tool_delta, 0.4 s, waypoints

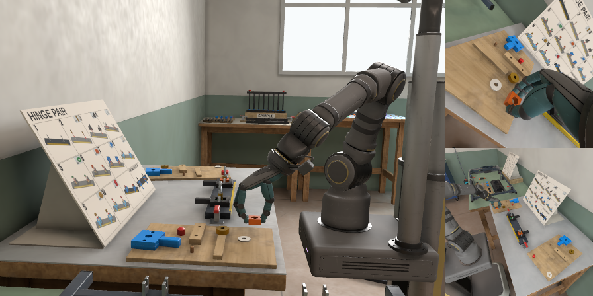R 71 285 821, 0 100 -1, -99 0 11, 20, tips 13 22 104, 21 54 105, 5 55 105. Base. Camera 327, 0 17 99, 100 -2 0

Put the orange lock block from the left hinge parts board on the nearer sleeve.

R422543446500499497485t502517494i498490497m500493497 B500500500
